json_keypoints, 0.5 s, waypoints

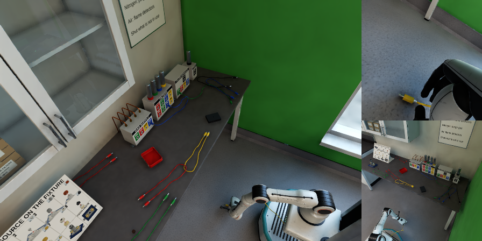R 569 34 33, 13 1 -99, 11 -99 0, 9, tips 24 45 155, 25 89 157, 9 62 106, -14 57 94, -30 56 85. Base. Camera 451 836 2049, 39 -55 -73, -86 -51 -7
{"arm": {"points": [553.3, 32.4, 151.5, 567.6, 48.2, 32.6, 570.8, 19.6, 32.7], "thumb": [24.4, 45.1, 154.6], "index": [24.7, 89.0, 156.5], "middle": [9.2, 61.6, 105.6], "ring": [-14.0, 57.4, 93.8], "little": [-30.1, 55.8, 84.5]}, "base": [0.0, 0.0, 0.000]}

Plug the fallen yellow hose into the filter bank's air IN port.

{"arm": {"points": [578.1, 24.6, 118.2, 589.0, 40.1, -1.2, 592.2, 11.4, -1.1], "thumb": [24.3, 45.1, 154.6], "index": [24.7, 88.8, 156.4], "middle": [9.1, 62.2, 105.6], "ring": [-14.1, 57.2, 93.4], "little": [-30.0, 55.6, 84.0]}, "base": [0.1, 0.0, 0.000]}
